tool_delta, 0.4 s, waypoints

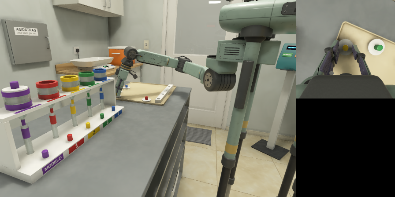R -184 300 1021, -35 94 -2, -6 0 100, 38. Base. Camera 343, 1 32 95, 100 -2 0

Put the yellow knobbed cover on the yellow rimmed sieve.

R500500500500500500471 B500500500
